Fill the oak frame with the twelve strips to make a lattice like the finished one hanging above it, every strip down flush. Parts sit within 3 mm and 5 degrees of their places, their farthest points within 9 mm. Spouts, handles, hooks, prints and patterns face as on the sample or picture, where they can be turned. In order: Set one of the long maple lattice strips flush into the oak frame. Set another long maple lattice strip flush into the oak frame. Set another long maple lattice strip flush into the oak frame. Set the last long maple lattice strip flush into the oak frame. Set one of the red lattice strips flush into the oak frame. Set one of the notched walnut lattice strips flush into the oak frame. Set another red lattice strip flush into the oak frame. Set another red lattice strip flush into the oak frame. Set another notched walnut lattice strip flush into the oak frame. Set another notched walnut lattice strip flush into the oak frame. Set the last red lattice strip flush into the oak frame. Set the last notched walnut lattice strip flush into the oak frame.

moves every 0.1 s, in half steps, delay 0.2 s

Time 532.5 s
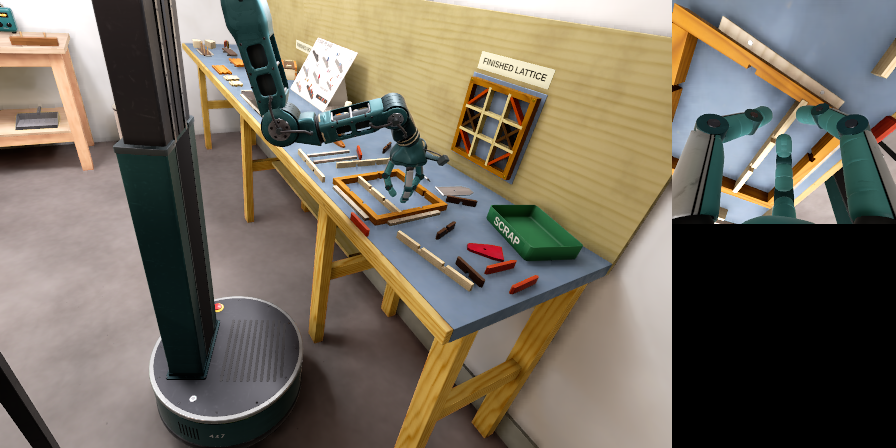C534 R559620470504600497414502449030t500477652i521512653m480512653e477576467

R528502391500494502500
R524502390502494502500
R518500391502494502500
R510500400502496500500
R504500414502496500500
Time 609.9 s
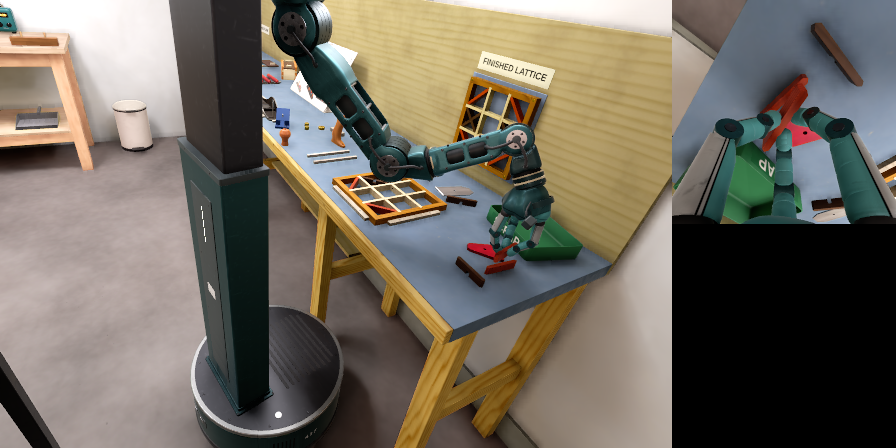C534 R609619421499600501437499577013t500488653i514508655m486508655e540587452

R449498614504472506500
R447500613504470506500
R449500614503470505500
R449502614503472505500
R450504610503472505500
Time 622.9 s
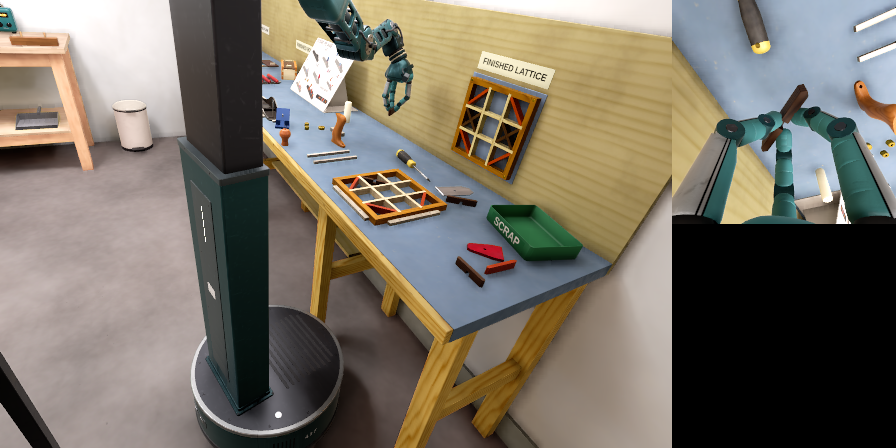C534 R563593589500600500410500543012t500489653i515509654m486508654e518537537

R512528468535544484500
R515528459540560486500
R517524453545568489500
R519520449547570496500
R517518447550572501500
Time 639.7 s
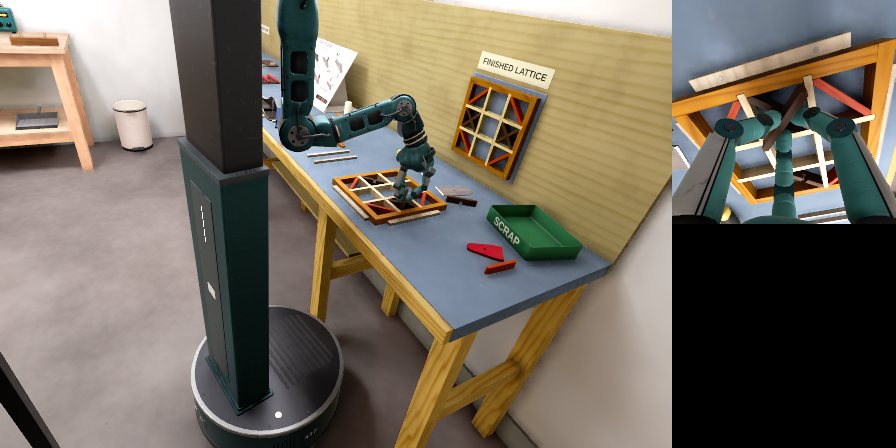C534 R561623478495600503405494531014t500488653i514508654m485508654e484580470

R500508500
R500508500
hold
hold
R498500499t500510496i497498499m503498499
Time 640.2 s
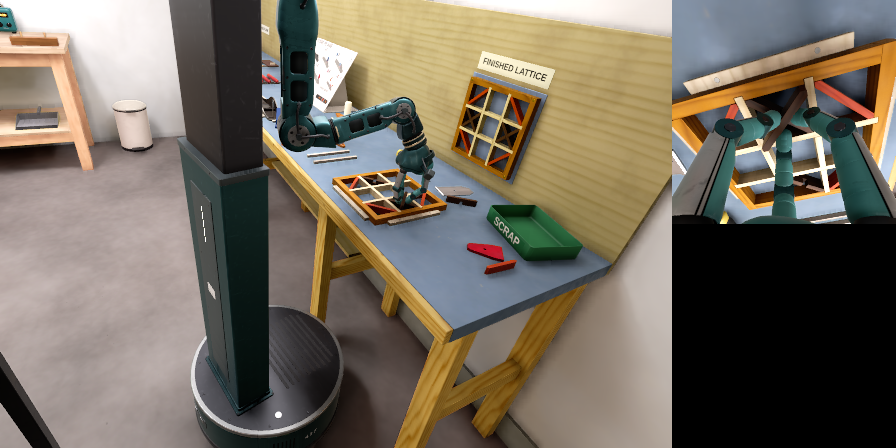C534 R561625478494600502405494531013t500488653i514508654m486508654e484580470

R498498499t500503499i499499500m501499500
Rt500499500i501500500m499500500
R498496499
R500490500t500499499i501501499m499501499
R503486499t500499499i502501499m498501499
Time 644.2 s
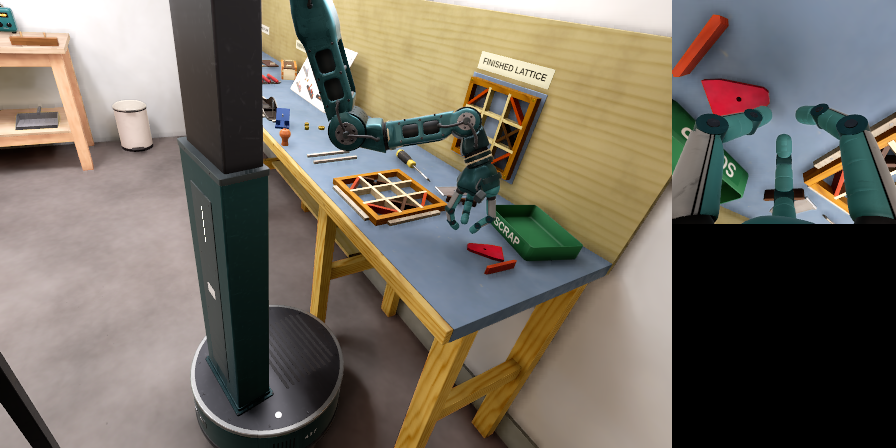C534 R594619437502600499435502576030t500477652i520512652m480512653e515574465

R552504431502528501500
R539506445500524500500
R527508461498518499500
R516510476498510499500
R508512488500506500500
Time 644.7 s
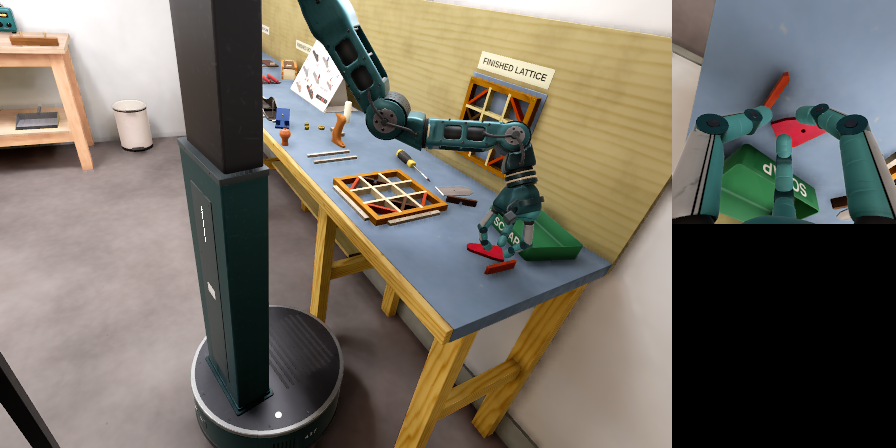C534 R608620418500600500458500591030t500477652i520512652m480512652e536562455

R504508495
hold
hold
R499500502
hold
hold
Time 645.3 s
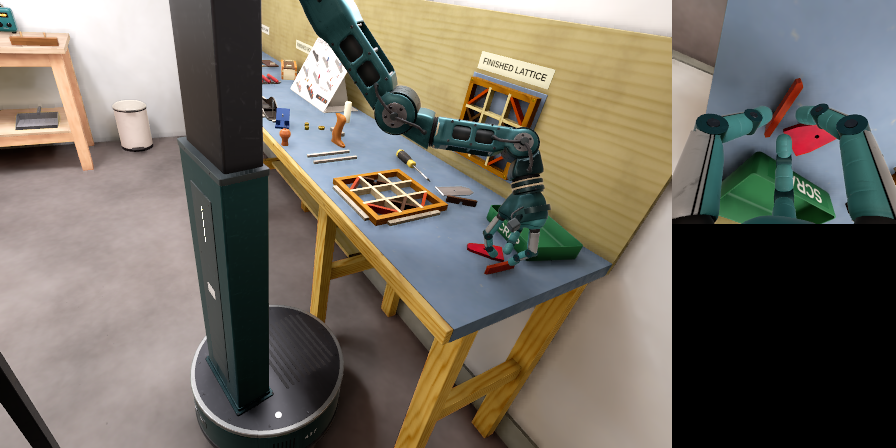C534 R609622416500600500462500592030t500477652i520512652m480512652e540558452

R501510503
R501518504
R499524504
R499526502
R500522500
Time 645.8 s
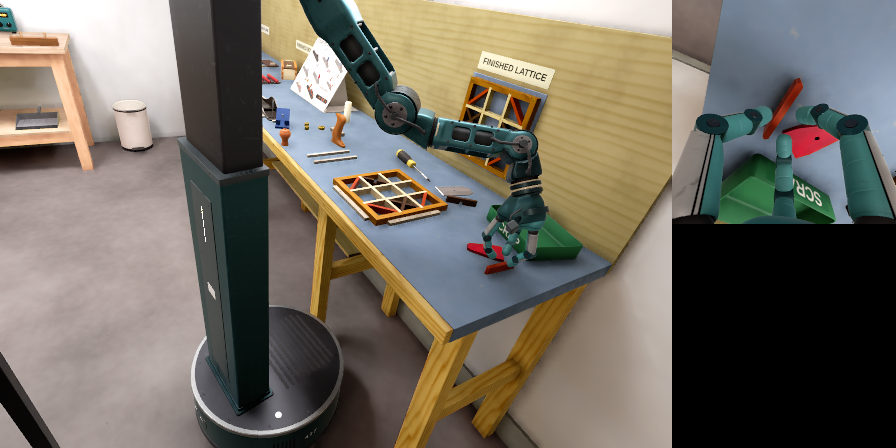C534 R609624416500600500462500592030t500477652i520512652m480512652e540558453

R500514500
R500506500
hold
R500500500
hold
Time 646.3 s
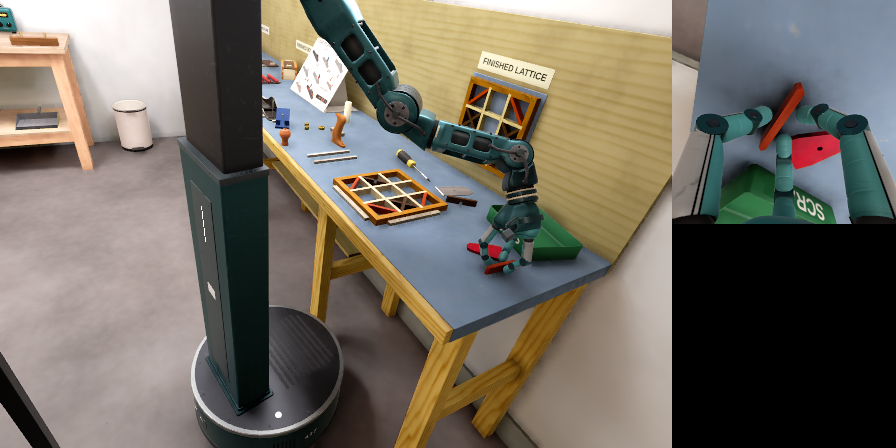C534 R609629417500600500462500592030t500477652i520512652m480512652e541557453

Rt500508501i494497501m506497501
Rt500511500
Rt500512499i494497501m506497501
Rt500515495i494496499m506496499
Rt500516494i492496498m507496498
Rt500516493i491495497m510494496
Ri490494496m511494495
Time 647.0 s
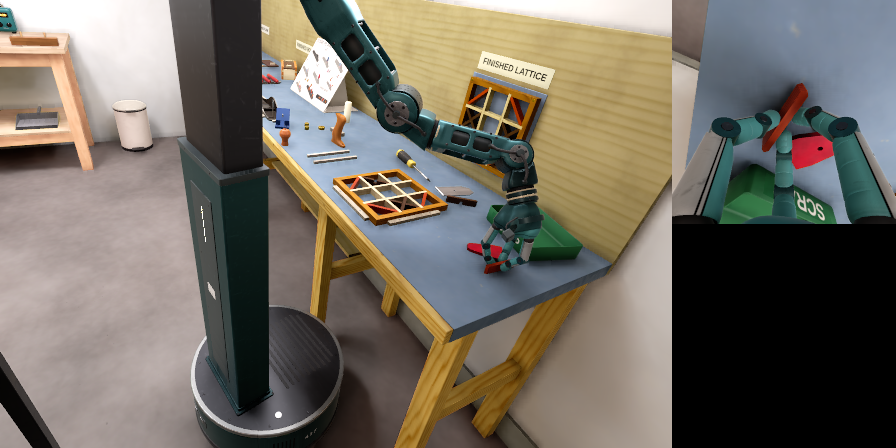C534 R609629417500600500462500592016t500487653i515509654m485509654e541557452

Ri489493495m512493494
Ri487493493m513493493
hold
hold
R501486503508504502500
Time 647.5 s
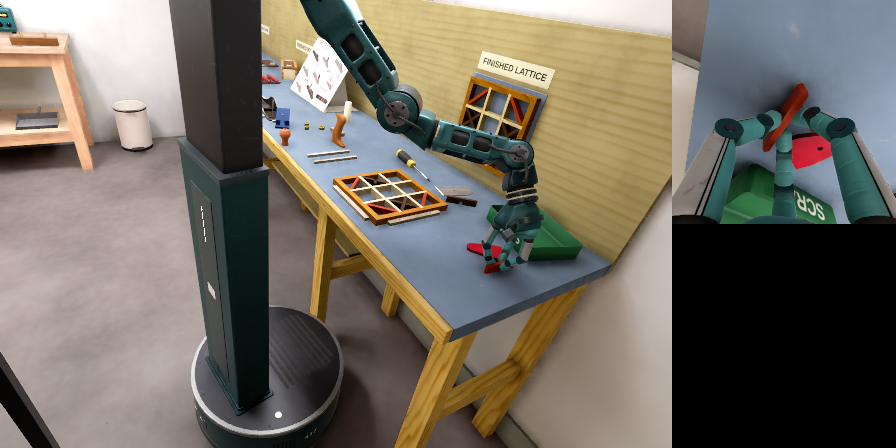C534 R609629417500600500462500592013t500488653i514508654m486508654e541557452

R502470507517510507500
R503464518525524508500
R504468533533540509500
R502474547540554507500
R499480556543564503500
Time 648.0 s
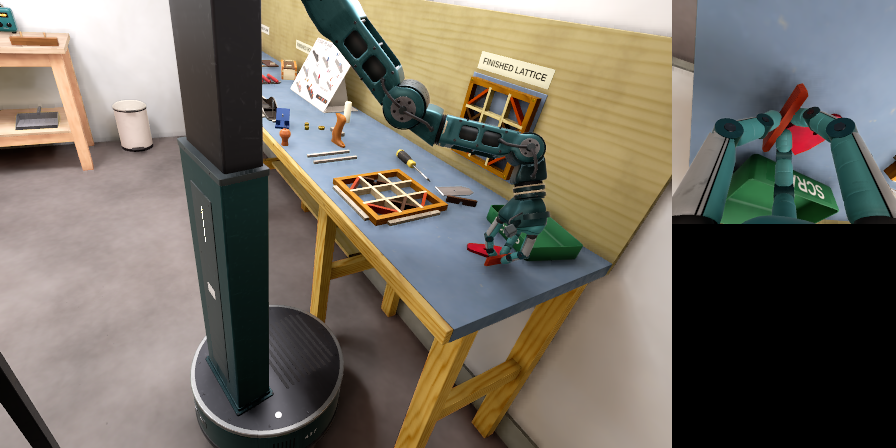C534 R610624419497599511470489595013t500488653i514508654m486508654e544553450

R495488561542570499500
R492490563540572494500
R487494567535574490500
R484496568530574486500
R481496572525574483500
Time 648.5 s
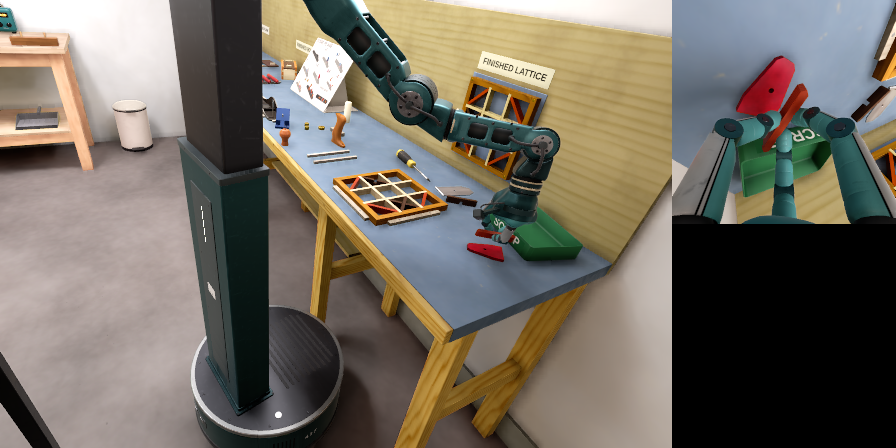C534 R610619435514588545525453585013t500488653i514508654m486508654e545552447

R479498573520576483500
R475498576516578484500
R474498576511578485500
R471498577506578487500
R469498576503580490500
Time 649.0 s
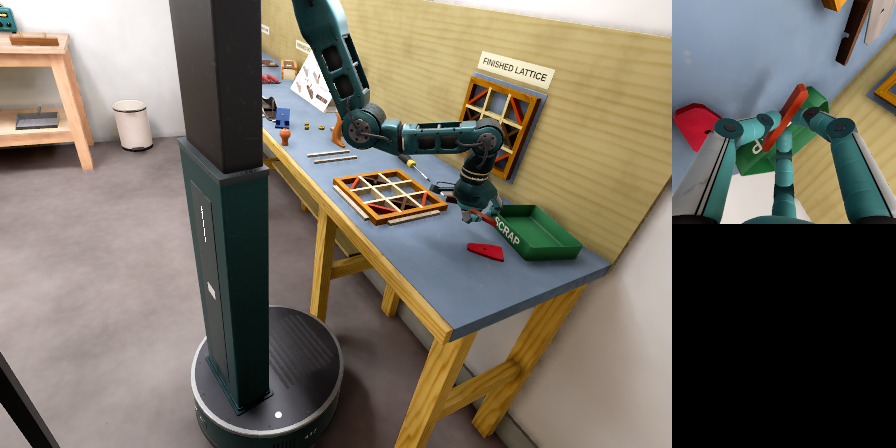C534 R606618454557574536562433540013t500488653i514508654m486508654e521572459

R467500577502580494500
R467500577501580498500
R465500575501578503500
R461500574504578508500
R459500575509578511500
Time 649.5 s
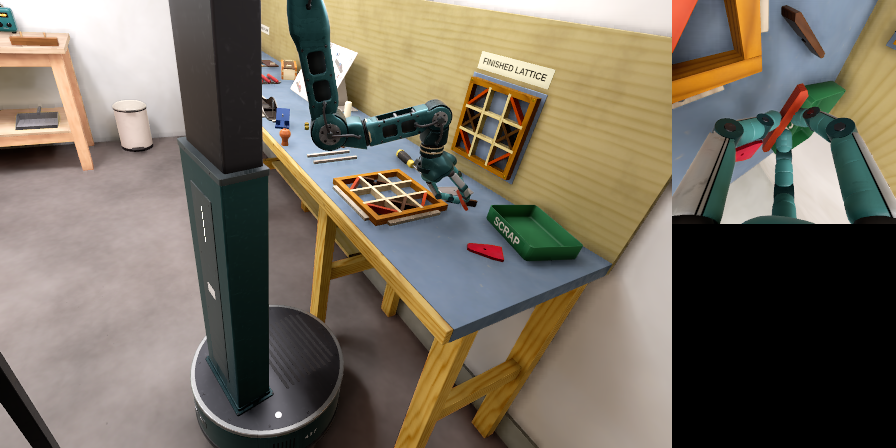C534 R597617474572569488568427489013t500488653i514508654m486508654e504578472

R458498572512578514500
R454500569516576516500
R453500569520574515500
R451500566525572514500
R450500564530572512500
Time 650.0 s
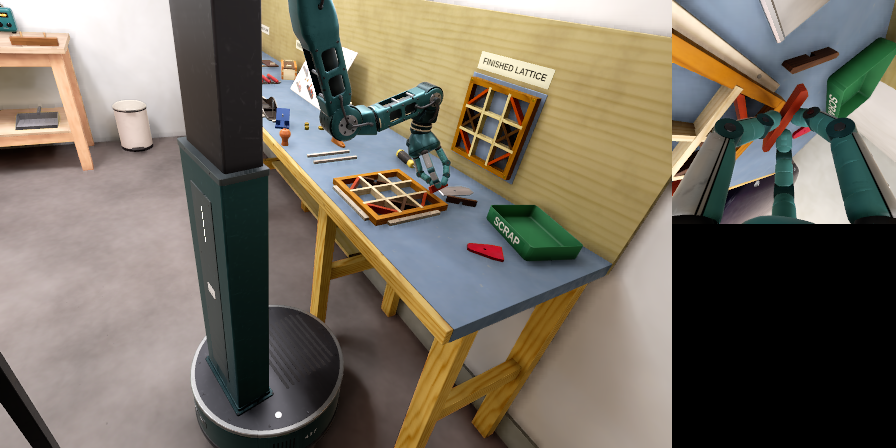C534 R585618493541577451549437440013t500488653i514508654m486508654e512575483

R446502562533570509500
R445504560536568505500
R448506550535560501500
R455506542534552498500
R462508532529540495500
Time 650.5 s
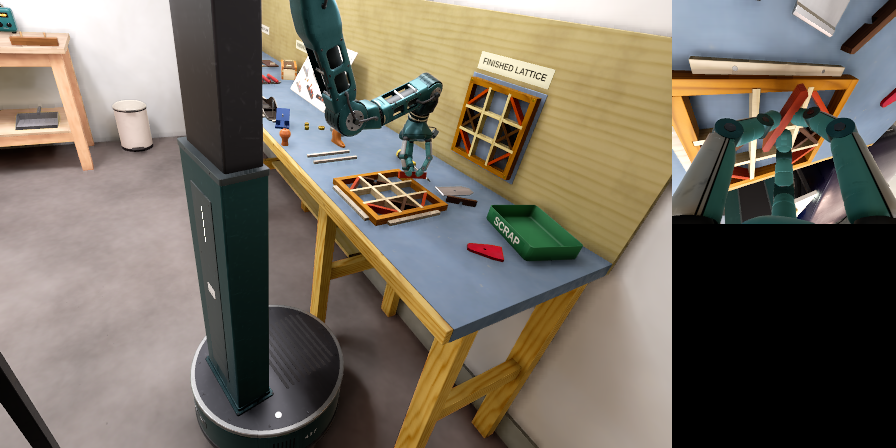C534 R570618510502592461503461408013t500488653i514508654m486508654e513574486

R474510523525528495500
R486512512518516495500
R494512504514508496500
R497510501
R498506499
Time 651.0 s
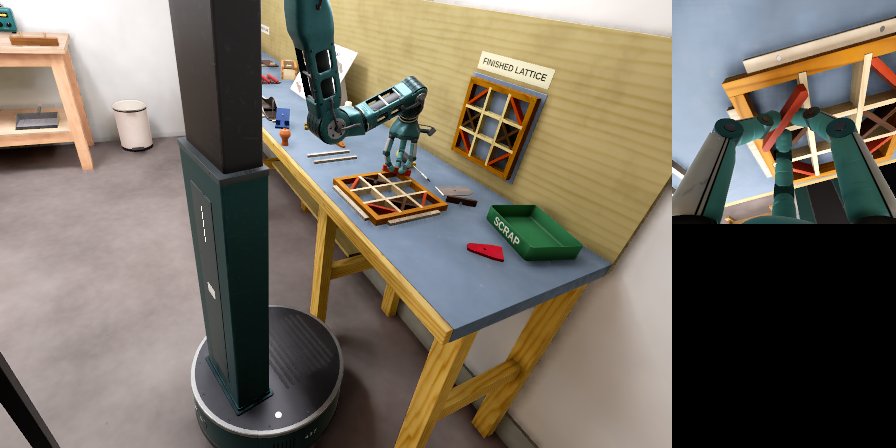C534 R561621519496599486471486405013t500488653i514508654m486508654e503578480

R500504500
hold
hold
hold
R501502498505500497500
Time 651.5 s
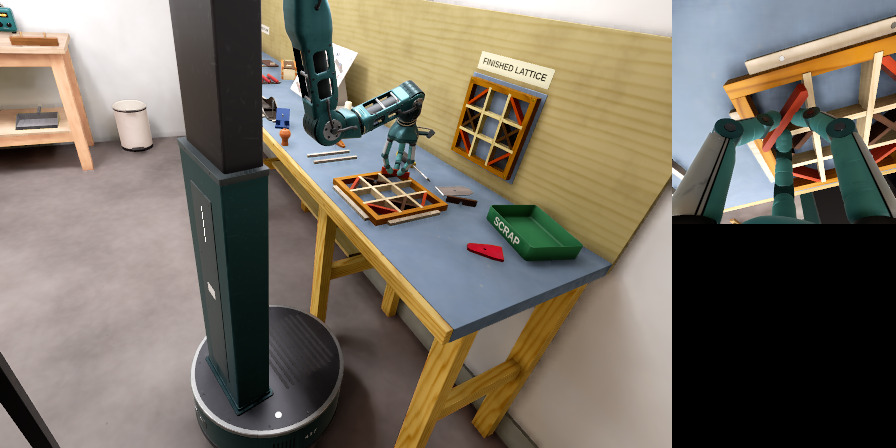C534 R561623519497599489470489405013t500488653i514508654m486508654e501578479

R501506496508500494500
R501508496
R501508498503500499500
R500510500
R499510502
R499508502
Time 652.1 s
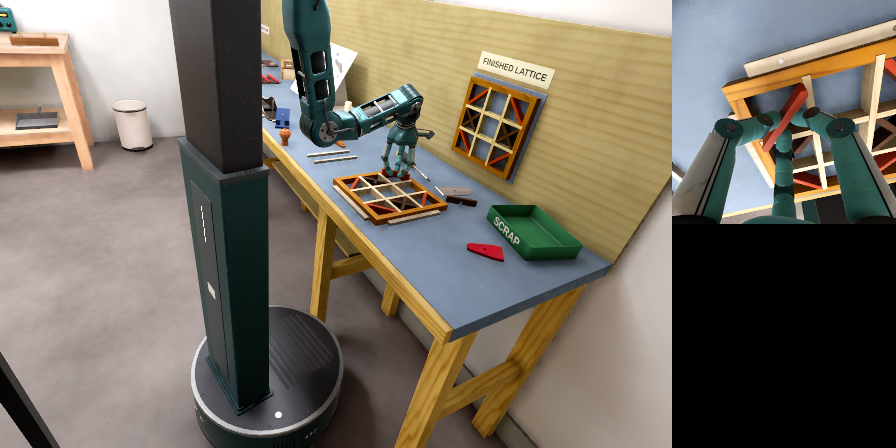C534 R561624519499600493470493405013t500488653i514508654m486508654e499579477

R498508499
hold
hold
hold
R499500497t500508496i498499499m502499499
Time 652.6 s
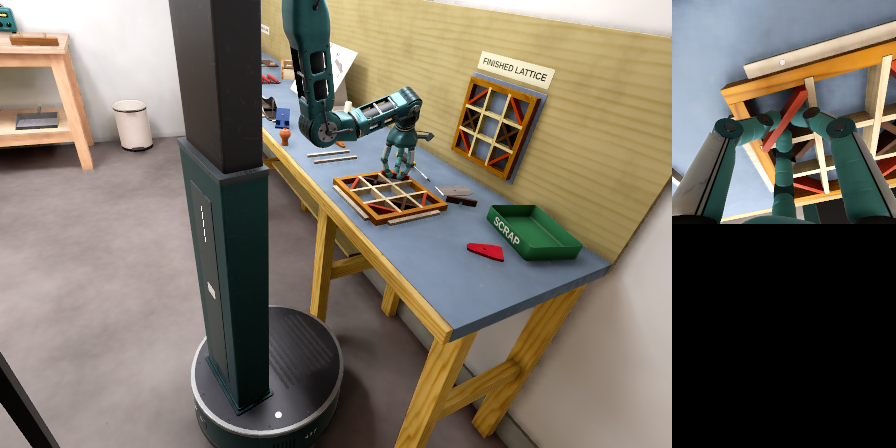C534 R561626519499600494470494405013t500488653i514508654m486508654e498579477

R499498497t500500499i499500500m501500500
R499496497t500499500i501500500m499500500
Rt500499500i501501500m499501500
R500490500497500501500t500499500i502501500m498501500
R499482502t500498499i503501499m497501499
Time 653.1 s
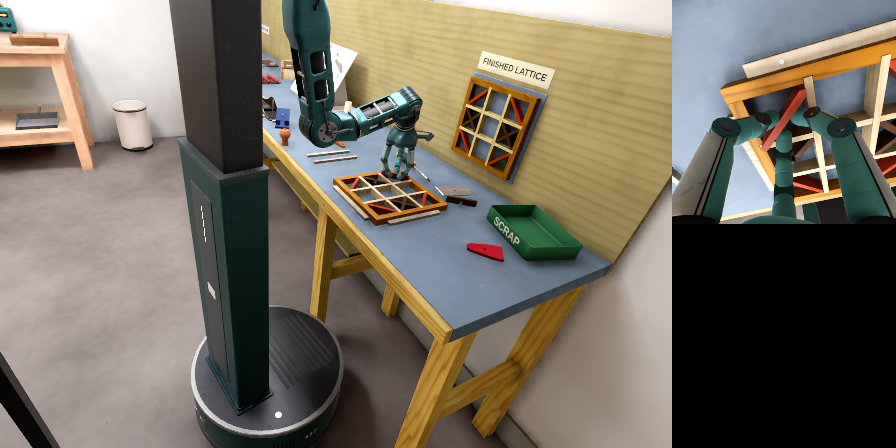C534 R561625519499600494470494405016t500485654i515509654m485509654e498579477

R503480505507500498500t500492499i506503499m494503499
R504482508516500497500t500491499
R505490510520500496500t500494499i503502499m497502499
R506498513518500495500
R501510509511500497500
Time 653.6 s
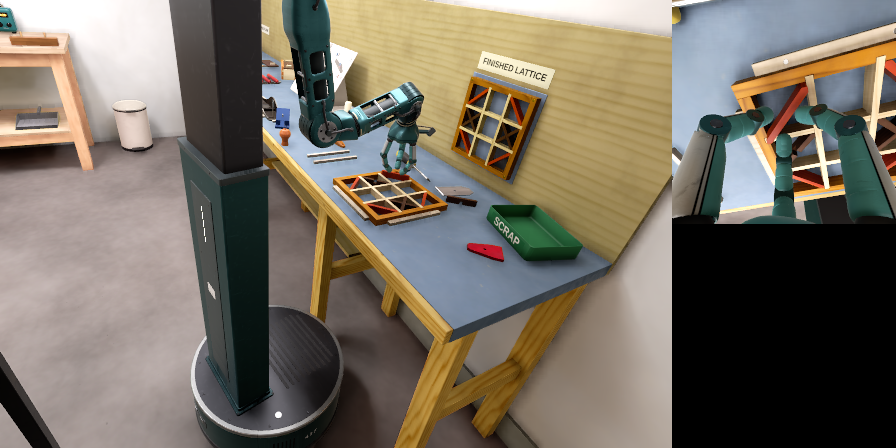C534 R562621520500600500470500405030t500477653i520512653m480512653e498579477

R499518504
R499522502
R500524500
R498524499
R496524499i500500501m500500501
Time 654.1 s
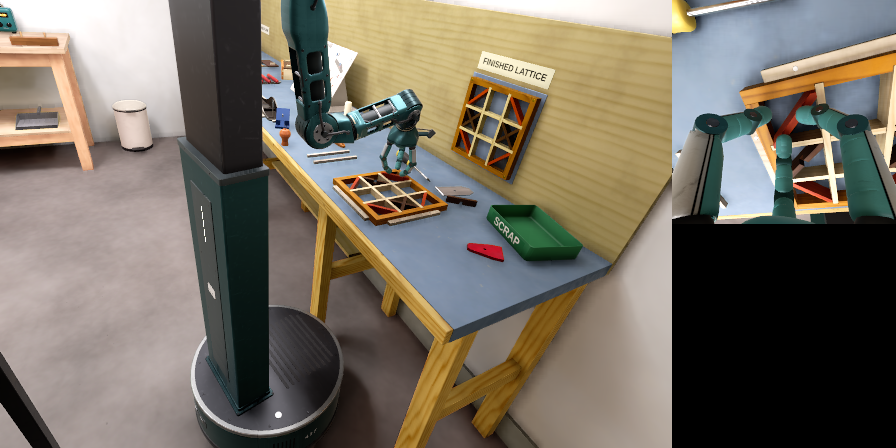C534 R562624522502600507470507405030t500476652i520512652m480512652e496579475

Ri500500501
hold
hold
R504494495
R517474487499498502500
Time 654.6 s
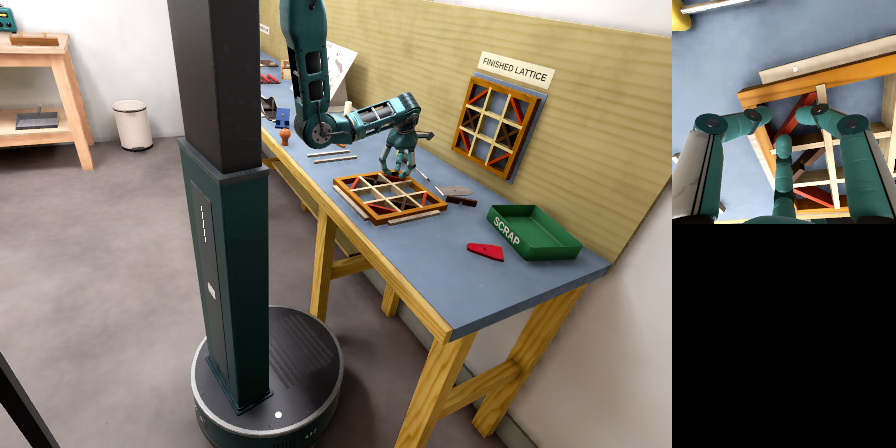C534 R562626522503600507470508405030t500476652i520512652m480511652e496579475

R545464472499496502500
R567472456497496501500
R588484442497496501500
R601492434496494501500
R606496431496494501500
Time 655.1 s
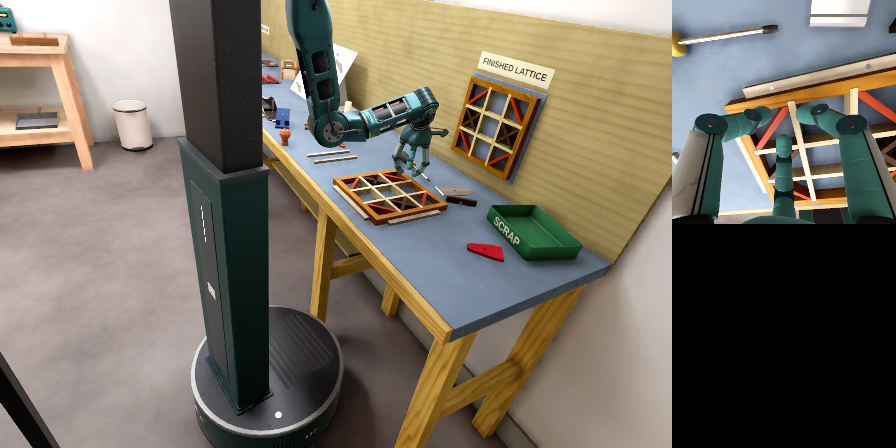C534 R573620515501600506472506404031t500476652i520512653m480512653e503578476

R606498433496494501500
R593500440496494501500
R580502446496496501500
R562506457496496499500
R548508469
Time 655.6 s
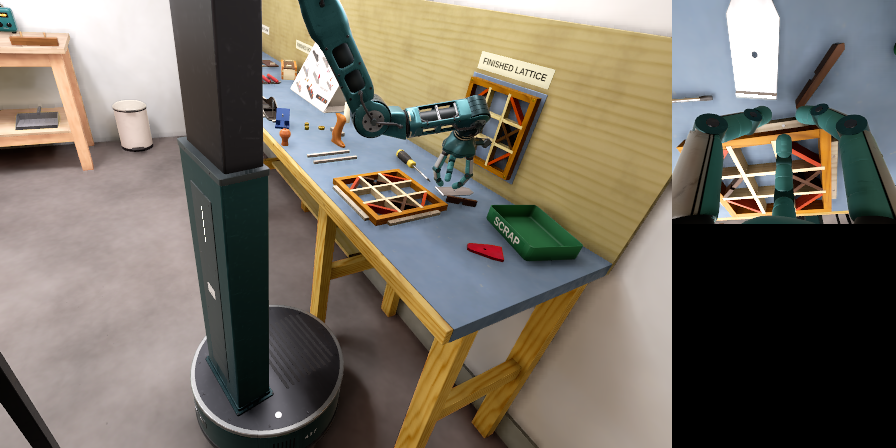C534 R599619497499600502477502403031t500476652i520512653m480512653e528569474

R529512482498498499500
R516512490
R505508497
R500502500
hold
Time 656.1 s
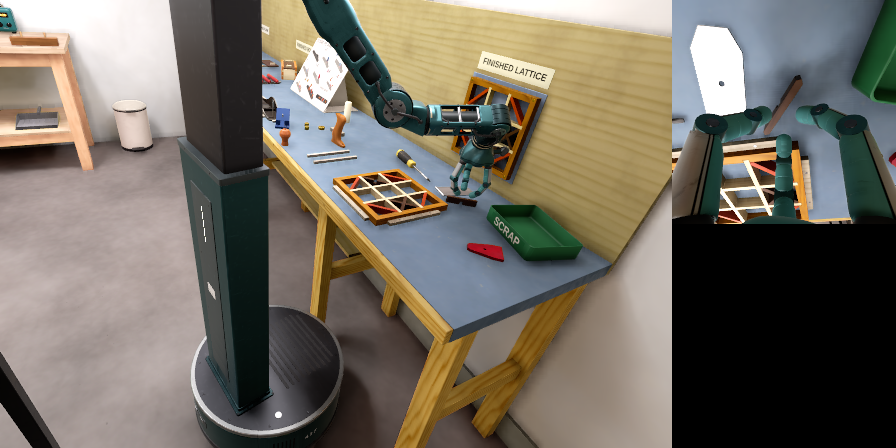C534 R609622491499600501479501402031t500476652i520512653m480512653e539561472

hold
R502510501498500499500
R502520501
R502524501
R500526500
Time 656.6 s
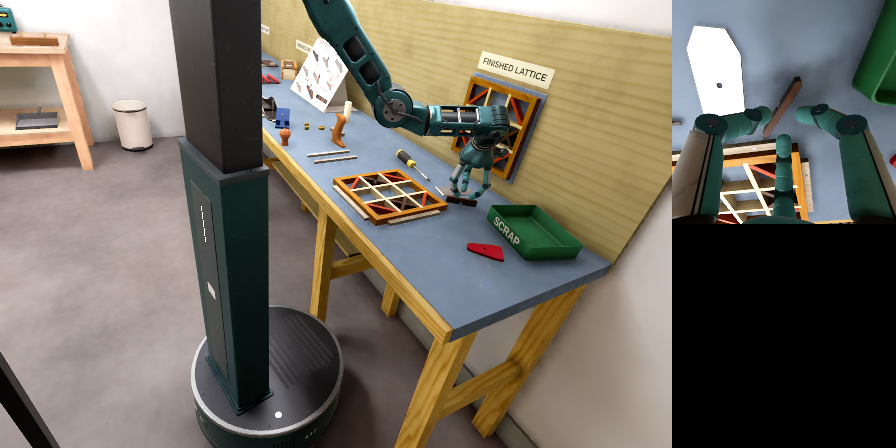C534 R609624491500600500479500402031t500476652i520512653m480512653e539561472

R500522500
R500516500
hold
hold
hold
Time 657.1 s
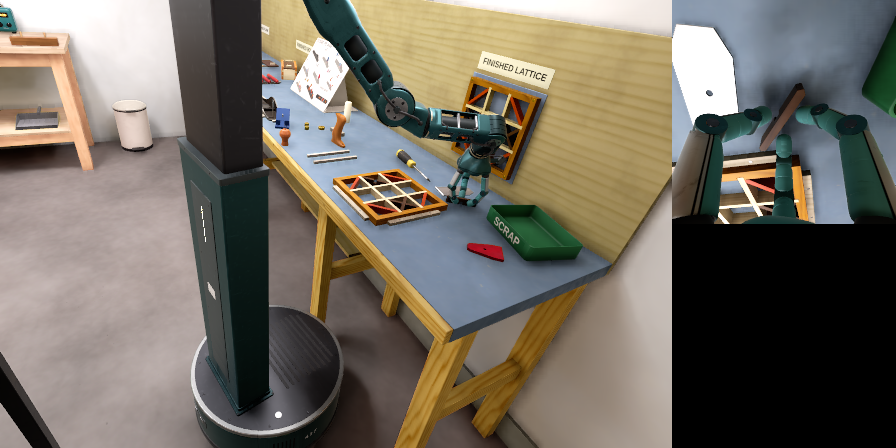C534 R609629491500600500479500402031t500476652i520512653m480512653e541560472

Rt500506501i496497501m504497501
Rt500507501
Rt500508500i496497501m504497501
Rt500510498i494497499m506496499
Rt500511497i494496499m506496499
Rt500511496i494496498m506496498
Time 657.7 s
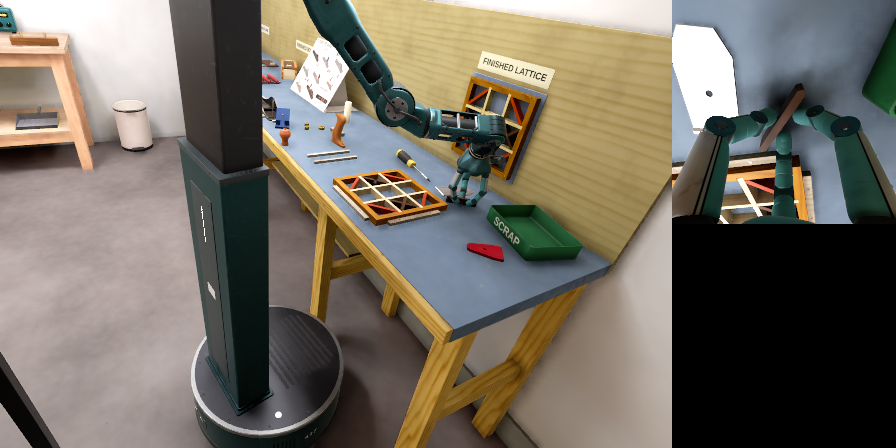C534 R609629491500600500479500402021t500483653i517510654m483510654e540560472

Rt500511496i493496497m508495496
Rt500512495i491495496m510494495
Rt500512496
Ri490494495
hold
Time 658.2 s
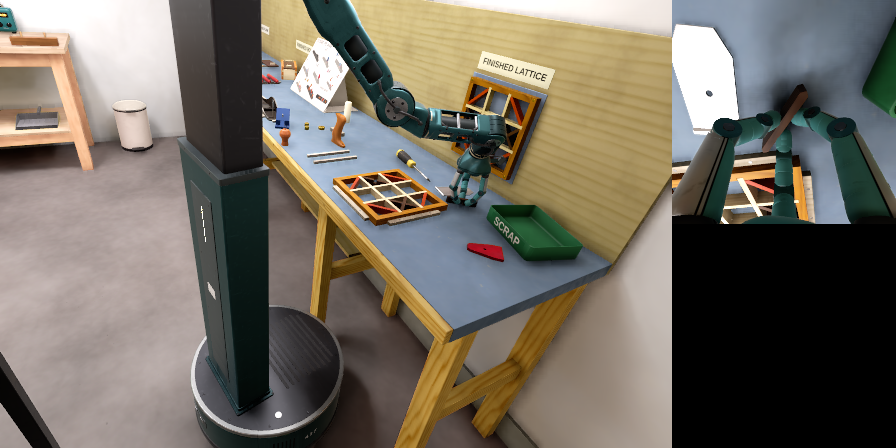C534 R609629491500600500479500402014t500488653i515508654m486508654e540560472

hold
R499484502499494497500
R496468505501486492500
R495462509501468484500
R491466514501450477500
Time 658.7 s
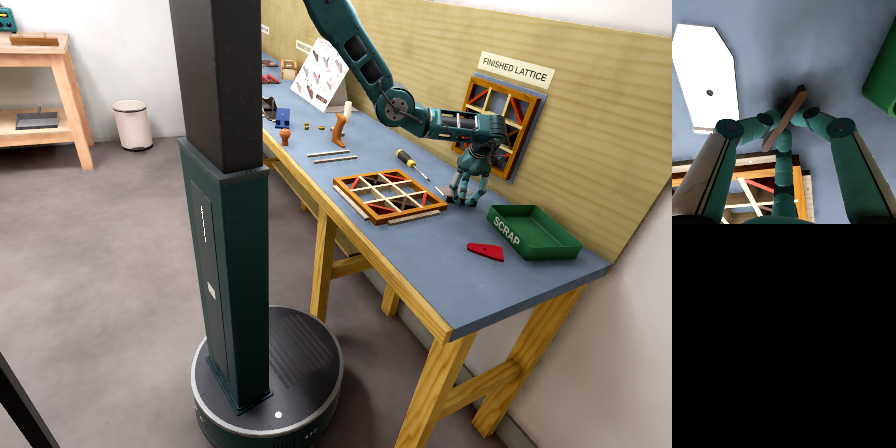C534 R609628491501600500481500402013t500487654i514508654m486508654e540560472

R490474518499434470500
R488480519495426465500
R485486520489424463500
R481488519486424460500
R479490519481426460500
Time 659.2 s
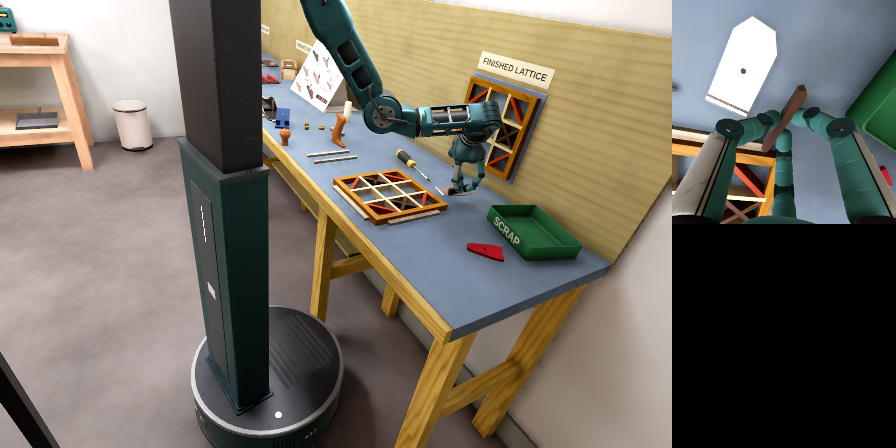C534 R608620494520598504522499402013t500487654i514508654m486508654e533565472

R477492518477428461500
R475494517471428461500
R474494517467428460500
R471494518462430462500
R469496517459432466500
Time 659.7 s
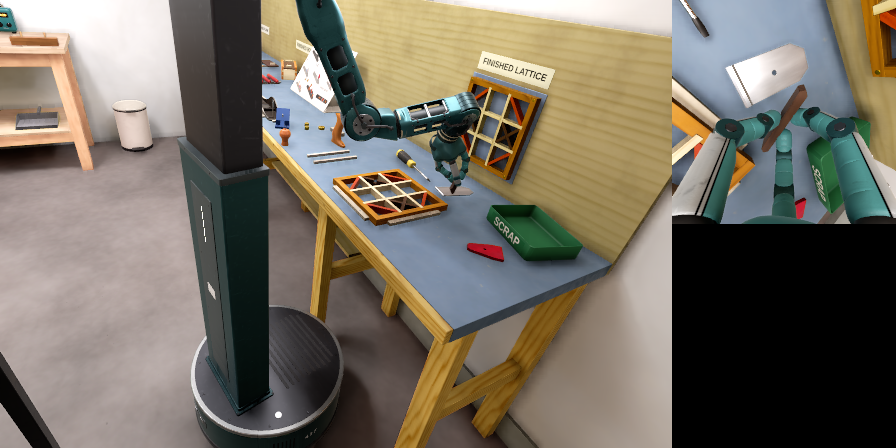C534 R603617500552584513575462447013t500488654i514508654m486508654e521572475

R467496517454434468500
R463494516450436471500
R460494514449436477500
R458496512445436480500
R456496511444436486500
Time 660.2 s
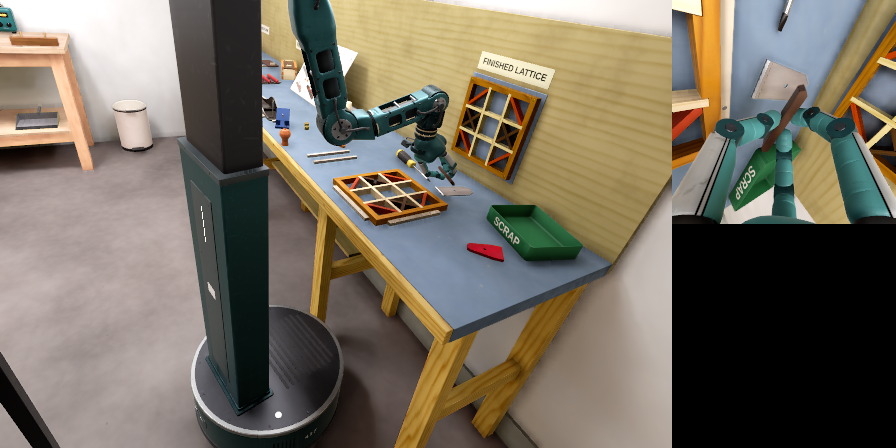C534 R594615505566572520570431518013t500488654i514508654m486508654e507577477

R454496512442436490500
R452496512443434494500
R453496510445434501500
R451496507446434506500
R449498509447432508500
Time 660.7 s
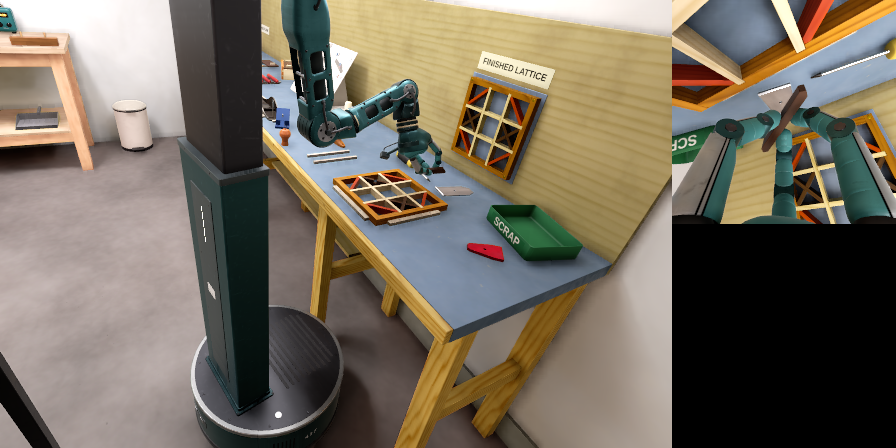C534 R582614508562575522529451582013t500488654i514508654m486508654e497579477

R447500508450430511500
R445500507455430515500
R444500505458428518500
R442502504460426521500
R442504504463426524500
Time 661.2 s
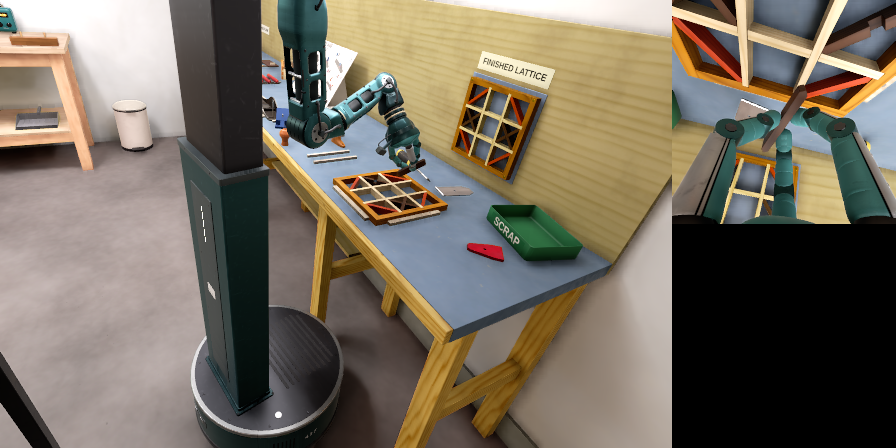C534 R567613510542589517471495596013t500488654i514508654m486508654e491580475

R442508504467426523500
R444512503474432523500
R449516500481440521500
R462522500486454517500
R472528502490468511500
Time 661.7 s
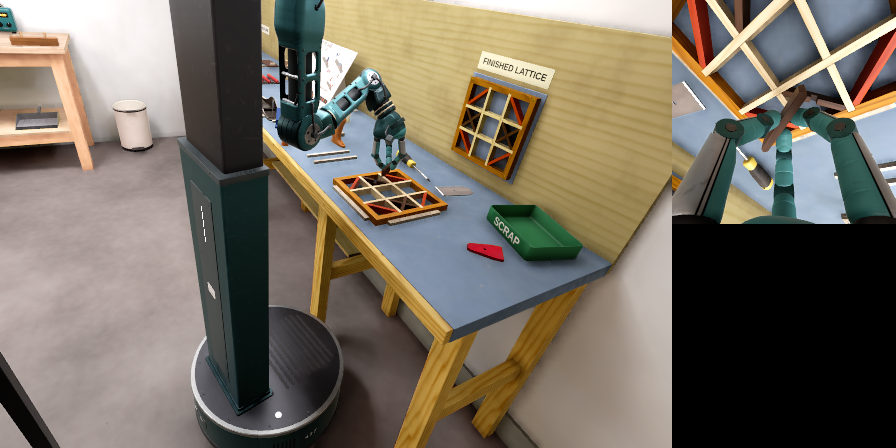C534 R551615511515599505417510555013t500488654i514508654m486508654e486580471

R485526501496482507500
R494522500499492504500
R498514499
R500508500
hold
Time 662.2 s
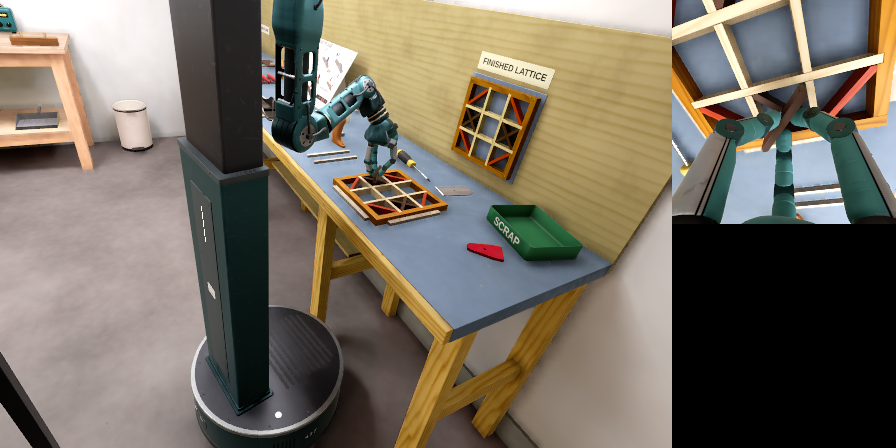C534 R544622511504600500405504530013t500488654i514508654m486508654e483580468

hold
hold
R497502501502500501500
R497506503503502503500
R497506501
R500506500
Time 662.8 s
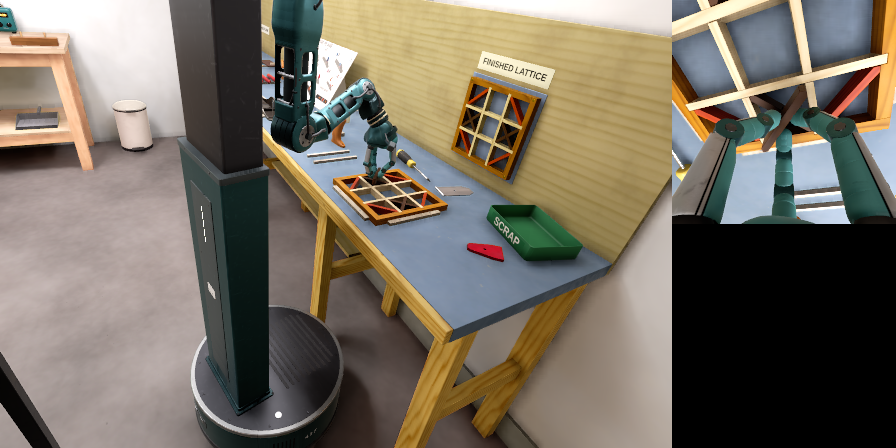C534 R544623511504600501405504530013t500488654i514508654m486508654e483580467

R500506500
R500506500
R500508500
R498510499
hold
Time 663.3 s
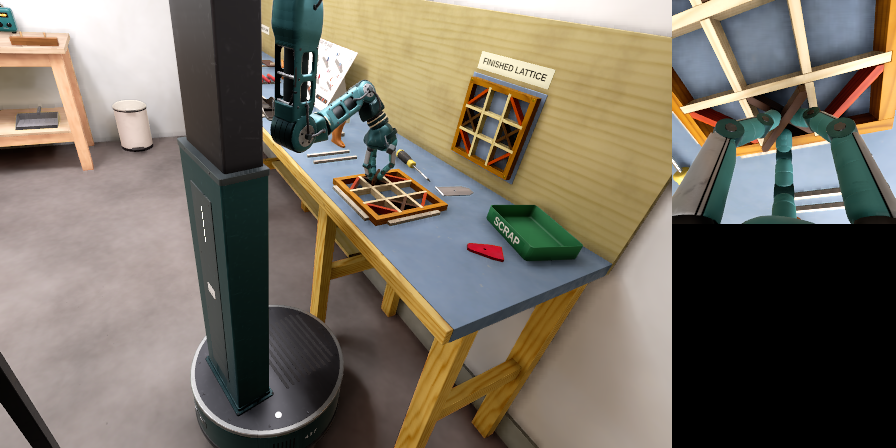C534 R544625511503600501405503531013t500487654i514508654m486508654e483580467

R500506500
hold
hold
Ri494496498m503498499
R500502500t500506498i497498499m502499500
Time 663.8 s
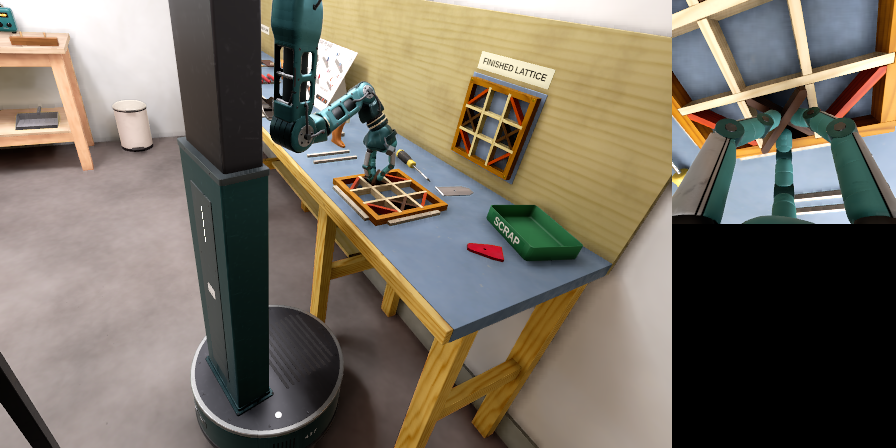C534 R544626511503600502405503531013t500488654i514508654m486508654e482580467

R498498499t500499500i499500500m501500500
Ri500500499m500500499
R497498501t500499499i501501499m499500499
R500492500t500499499i502501499m498501499
R500482500t500498500i503502500m497502500
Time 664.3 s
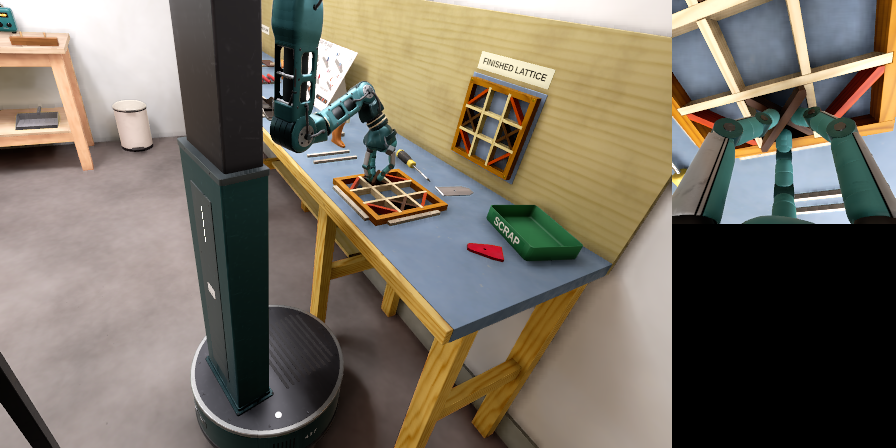C534 R544625511503600501405502531016t500485654i515509654m485509654e482580467

R503478499t500491499i506503500m494504500
R507480498497498497500i506503499m494504499
R513486498496498494500t500494499i503502499m497502499
R518494497496498494500i501500499
R516502497
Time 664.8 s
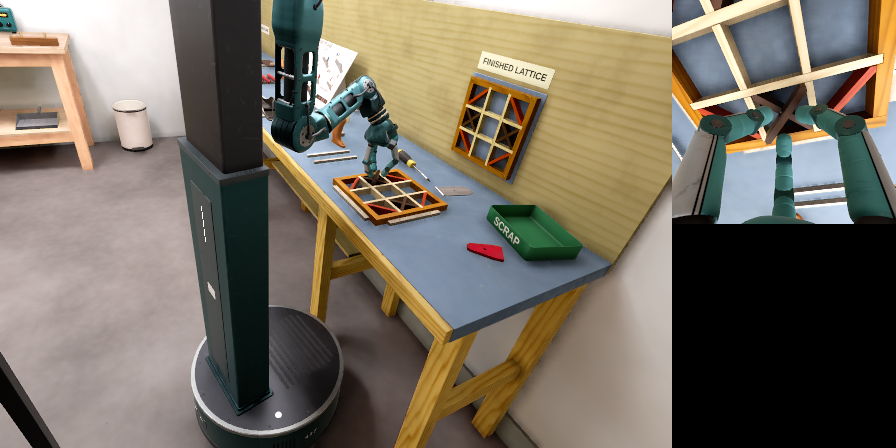C534 R545621511505600500405504530031t500477653i521512653m479512653e483580468

R508510496499500497500t500501500m501500500
R501516498
R498520499
R498520499
R500520500
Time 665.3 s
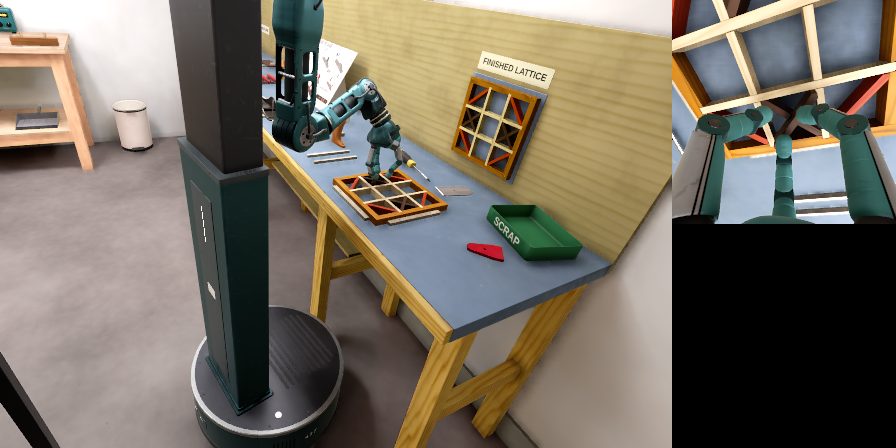C534 R547623510507600498405507530030t500477653i521512652m479512653e483580468

R500520500
R499520497
R499520496i500500501
R504520495
hold
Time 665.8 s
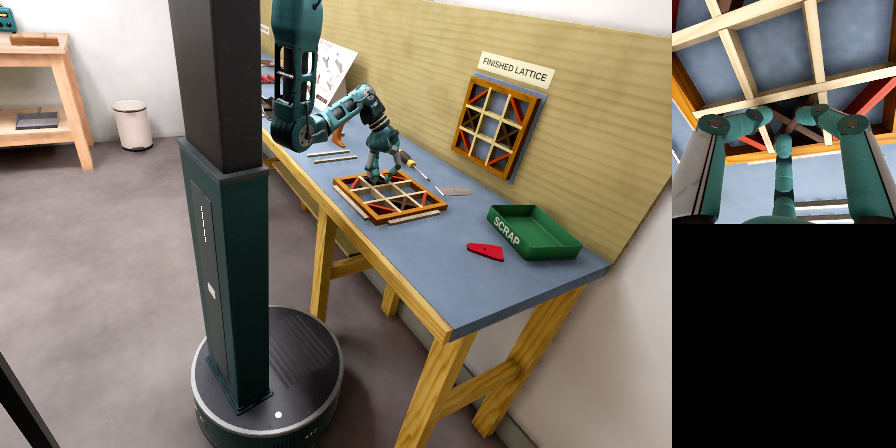C534 R547626510508600499405508530027t500477653i519511651m481511651e483580468

Ri504502503m497502502
Rm496502503
Rt500499499i505503504
Rm495503503
R504506495t500494499i511506504m490506503
R504484493t500489500i518510504m483510503
R508462482t500485501i526515503m476514502
